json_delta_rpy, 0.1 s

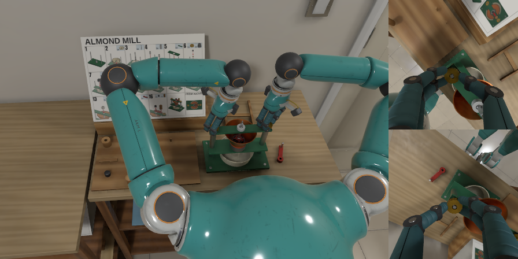R 405 -114 177, 0 0 -100, -57 82 0, 18, tips 0 -17 145, 12 17 146, -12 19 146. L 406 66 178, 8 15 -98, 74 -67 -4, 19, tips 0 18 145, 12 -19 147, -12 -17 146. Base. Camera -191 207 890, 63 -8 -77, -9 -100 2

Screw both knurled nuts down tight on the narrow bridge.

{"right": {"position": {"x": -0.5, "y": -0.2, "z": -0.1}, "rotation": {"roll": 0.0, "pitch": 0.1, "yaw": -11.5}, "grip": 0.03}, "left": {"position": {"x": -0.6, "y": -0.3, "z": -0.1}, "rotation": {"roll": -0.1, "pitch": 0.0, "yaw": -12.0}, "grip": 0.03, "thumb": {"thumb_x": 0.0, "thumb_y": -1.2, "thumb_z": 0.0}, "index": {"index_x": 0.0, "index_y": 1.0, "index_z": 0.0}}}
